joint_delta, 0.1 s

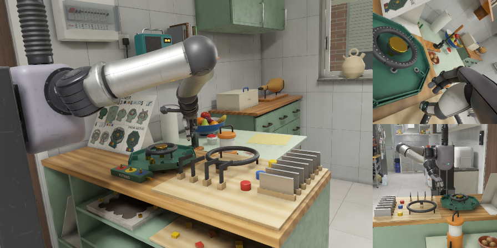R joints 116 55 50 115 -105 -32 33, 501 -105 130, 2 3 -100, 82 57 4, 26, tips 13 20 104, 20 59 105, 5 58 105, -8 34 56. Torso joints 837. Base. Camera -287 -789 390, 74 65 -20, 65 -76 -8

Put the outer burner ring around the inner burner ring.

R502504497471636513309501t500500500i499500500m500500500r500500500 B500500500
